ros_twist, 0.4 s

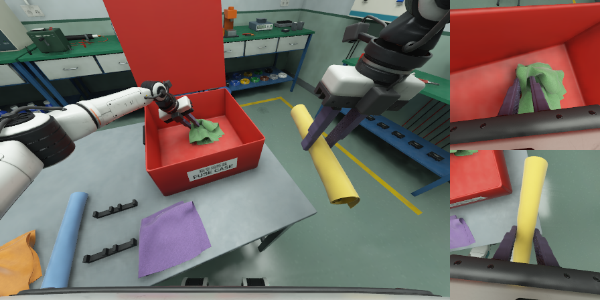R 398 -217 1041, 7 7 -99, -1 -100 -7, 38. L 718 149 840, 39 -32 -86, 13 -91 39, 22. Base. Head 0 48. Camera 149 0 1297, 67 0 -74, 0 -100 0

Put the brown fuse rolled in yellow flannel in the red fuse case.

right_twist: {linear: {x: 0.000, y: 0.000, z: 0.000}, angular: {x: 0.00, y: 0.00, z: 0.00}}
right_gripper: {position: 0.028}
left_twist: {linear: {x: -0.022, y: 0.016, z: 0.057}, angular: {x: 0.25, y: 0.10, z: 0.00}}
left_gripper: {position: 0.022}
cmd_vel: {linear: {x: 0.000, y: 0.000}, angular: {z: 0.000}}
head: {pan: 0.00, tilt: 0.00}
